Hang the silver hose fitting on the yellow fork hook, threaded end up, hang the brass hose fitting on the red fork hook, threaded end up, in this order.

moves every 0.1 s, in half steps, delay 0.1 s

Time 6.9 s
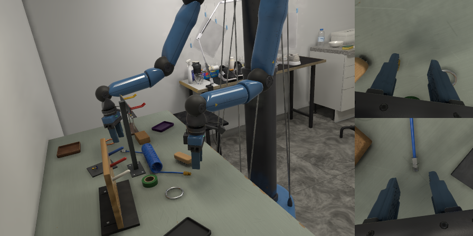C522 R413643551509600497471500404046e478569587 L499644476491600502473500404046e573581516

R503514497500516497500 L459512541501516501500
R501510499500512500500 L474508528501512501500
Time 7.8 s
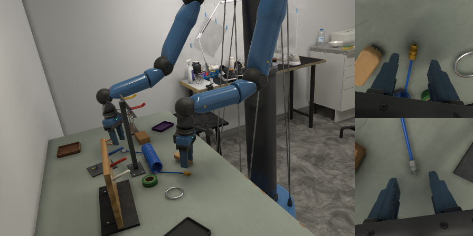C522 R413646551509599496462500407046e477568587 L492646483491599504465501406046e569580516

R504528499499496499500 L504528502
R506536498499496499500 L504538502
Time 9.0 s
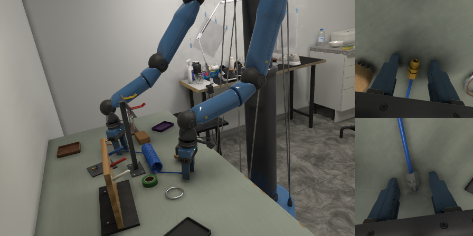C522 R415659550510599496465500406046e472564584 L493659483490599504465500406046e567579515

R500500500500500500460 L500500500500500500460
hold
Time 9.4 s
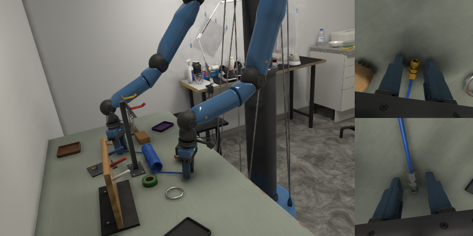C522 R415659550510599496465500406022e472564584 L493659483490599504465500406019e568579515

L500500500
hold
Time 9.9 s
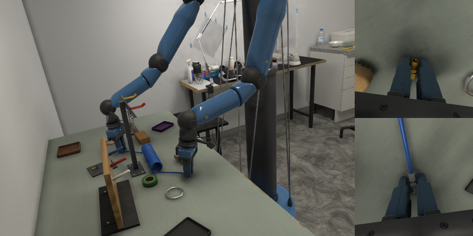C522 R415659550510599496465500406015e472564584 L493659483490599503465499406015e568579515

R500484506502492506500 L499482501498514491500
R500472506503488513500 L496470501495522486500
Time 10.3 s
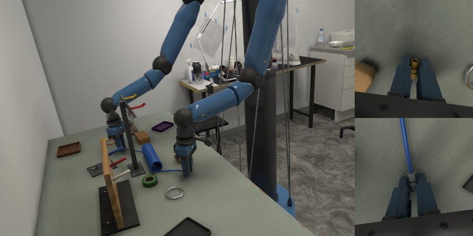C522 R415655551504600499472500404015e481570587 L492654483498600501453500412015e564578515

R507462507505486517500 L497462503490530482500
R510464505505486517500 L496462501488530484500
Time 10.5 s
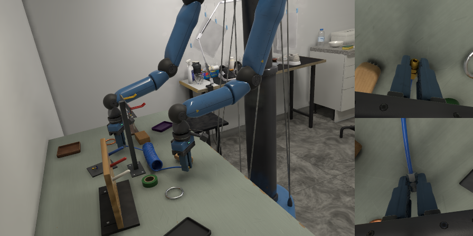C522 R415650552497600501477500403015e487574589 L492650484505600497443500418015e561577515

R510464502503486519500 L493462501488530487500
R511464501503486519500 L493464501488530487500
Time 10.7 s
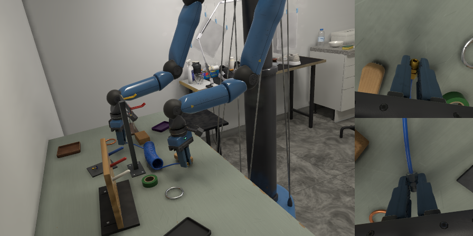C522 R416646552490599502482500402015e492577591 L491646484510599492434500425015e560576516

R514464501503486519500 L493464501487530485500
R516464500503486519500 L493464501485530486500
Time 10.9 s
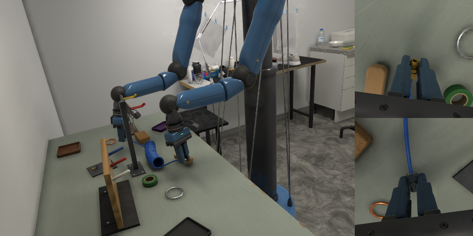C522 R418642552483598502488500401015e497579593 L490642484514598485426500433015e558576517

R516464500502486520500 L493466501485532489500
R517464498500488518500 L491466502484532490500
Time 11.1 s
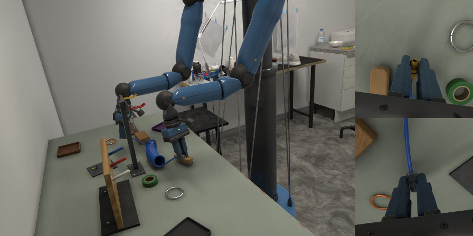C522 R419638552475597502493500400015e502581596 L489638484516596478418501442015e557576519

R519464497500488518500 L490466501484530490500
R519464494500488521500 L490466501482530492500
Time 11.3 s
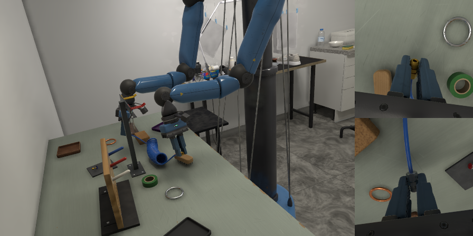C522 R421635552470595501497500400015e505581597 L489635484516595472413500450015e557576519

R520464493499488520500 L490466501482532492500
R520464493499488520500 L490466501482532495500
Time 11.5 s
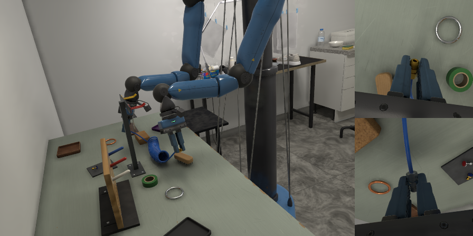C522 R424630551461592499503500400015e511583600 L487631484515591462407500463015e557576522

R520466493499488520500 L489464502482530495500
R522466491499490520500 L489466502480530496500
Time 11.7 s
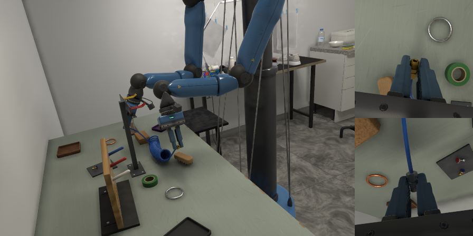C522 R425627551456590497506500400015e514584602 L486628484513589456404500472015e558576523

R522466491499490520500 L487466501482530497500
R522466491497488521500 L486466502482532497500
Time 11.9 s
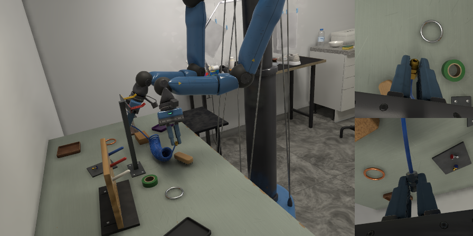C522 R428622549447585494511500401015e519584606 L485623484508584446401500487015e560578525

R523466490496488520500 L486466502480532499500
R523464487496490520500 L487466503480530502500
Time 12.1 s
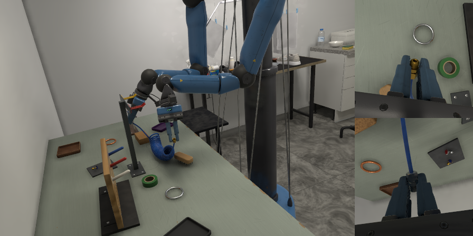C522 R431619548441580491516500401015e523585609 L483619485501580440400501499015e562579526

R522464489496490520500 L487464503481530503500
R522466489496488520500 L487466503481532503500
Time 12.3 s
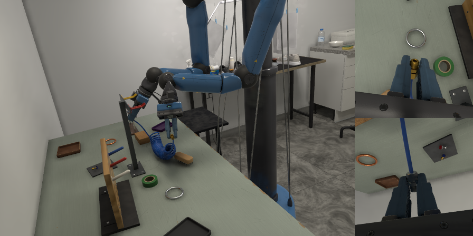C522 R433615547436576487519500402015e526585612 L481615485493575435401500510015e566580528

R523466487494488521500 L484466503481532503500
R523466487494490521500 L484464506483530505500
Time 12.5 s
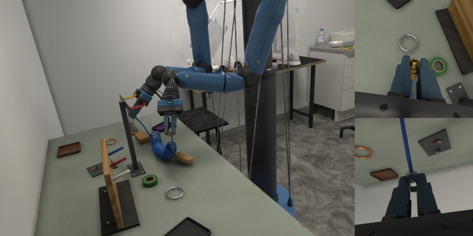C522 R436611546431570483524500403015e529584616 L480612485484570431403500523015e569581528

R522464486494490521500 L486464505481530506500
R522464486493488519500 L486464505483530507500
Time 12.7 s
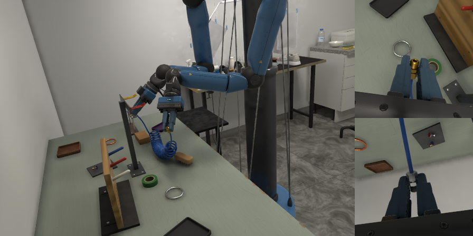C522 R438607544426564479528500404015e531584619 L478608486475565429406500534015e573582529

R522466486493488519500 L484464506483530507500
R519464486493488519500 L485464508482532510500
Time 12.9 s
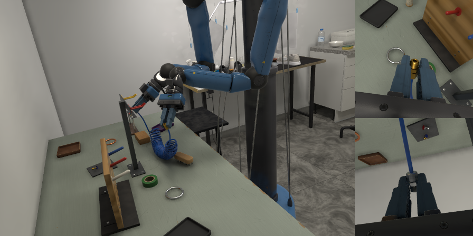C522 R441603543423558474532500405015e533583622 L476604486465560428410500544015e577583529

R519464486492488518500 L484464509484532512500
R522464486492488518500 L484464509484530512500
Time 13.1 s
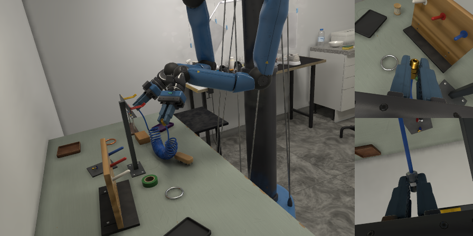C522 R443599541420551469536500407015e534583625 L475600487453553429417500555015e581584529

R521464484492488521500 L485464510485530513500
R518464484490488519500 L487462512484530515500
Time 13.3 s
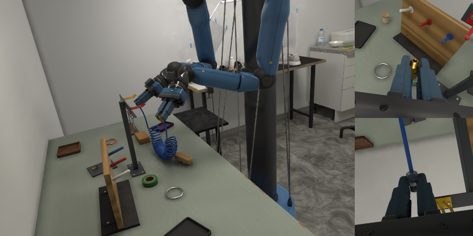C522 R445595539418545464540500409015e535582628 L473596488443547432423500564015e586584529

R518464484490488516500 L487462512485530516500
R518464484492488518500 L484462512488530516500
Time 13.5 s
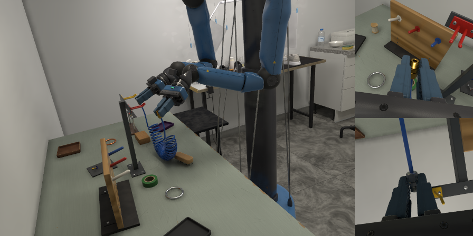C522 R447591538417537458545500410015e536581631 L471591490433539437431500573015e590584529

R516462485490488519500 L485462513488530516500
R515462484489488518500 L486462515486530518500
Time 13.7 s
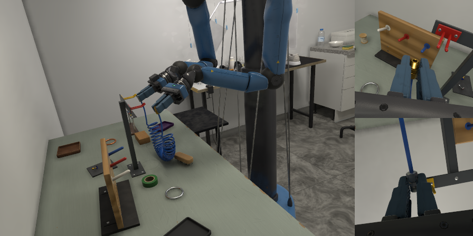C522 R449587536417530454549500413015e537581633 L469587491424532443440500580015e593585529

R514462485490488516500 L486462518488530519500
R512464487489490515500 L488466516492526518500
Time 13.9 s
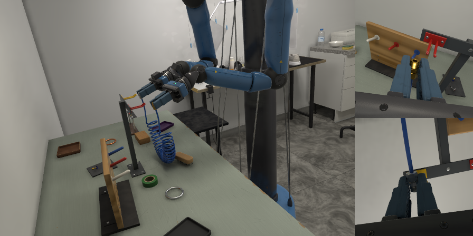C522 R450584534417524450552500414015e537581634 L468584492418526449447500585015e594585529

R511468488491490514500 L489468515493524517500
R508476491494492511500 L492476512495518512500
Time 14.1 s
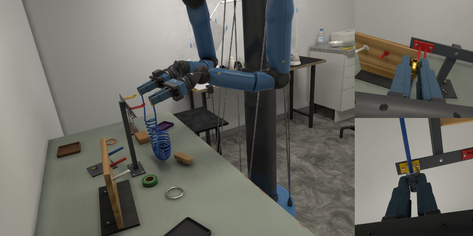C522 R452579533418516445556499417015e537580635 L466579495410517459458500591015e597585529

R505482493495494507500 L494484508497512508500
R502490496 L498492504497506505500
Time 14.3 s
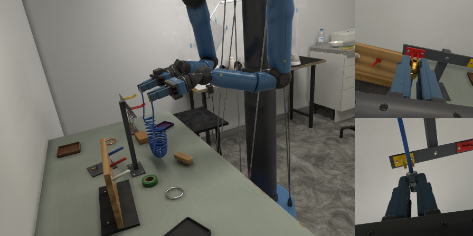C522 R453577532419512442558500419015e538580636 L466577496407513464464500593015e598585529

R500496500499500501500
R500498500 L500500500
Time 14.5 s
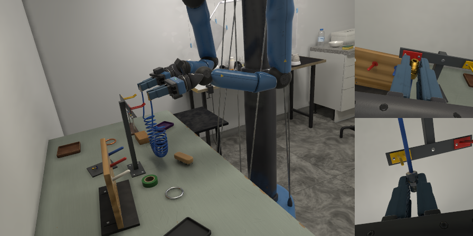C522 R453576531420511442559500419015e538580636 L465577496407511466466500594015e598585529

hold
hold
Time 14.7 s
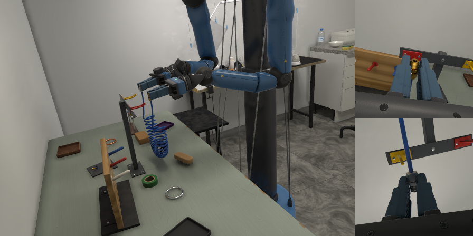C522 R453576531419511442559500419015e538580636 L465577496407511466466500594015e598585529

hold
hold
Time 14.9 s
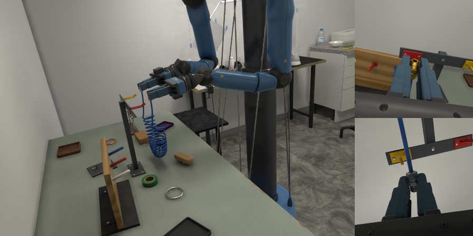C522 R453576531419511442559500419015e538580636 L465577496407511466466500594015e598585529

hold
hold
